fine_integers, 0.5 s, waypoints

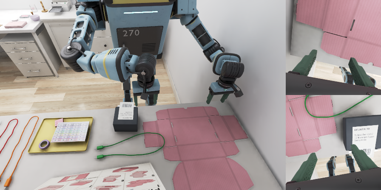R 494 -30 166, 0 2 -100, -1 -100 -2, 77. L 475 366 85, 4 0 -100, -2 -100 0, 73. Base. Camera 922 -114 693, -66 11 -74, 15 99 1
49372,-2998,16561,-31261,89,-52,7738,47456,36597,8490,-31395,316,-605,7306,0,0,0

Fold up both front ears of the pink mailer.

47889,3780,10166,-30573,830,-98,2998,49286,37540,5277,-32043,934,-2338,2966,0,0,0
